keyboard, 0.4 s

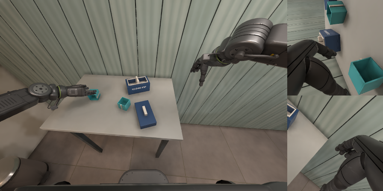R 237 259 351, 0 100 0, 0 0 100, 81, tips 13 -10 103, 18 89 104, 3 90 105, -11 90 102, -24 88 86. L -346 420 410, -1 66 75, -100 0 -1, 81, tips 13 11 103, 20 -86 105, 5 -89 105, -8 -33 55, -17 -33 50. Base. Camera 523, 0 74 67, 100 0 0

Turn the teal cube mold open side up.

L> f7
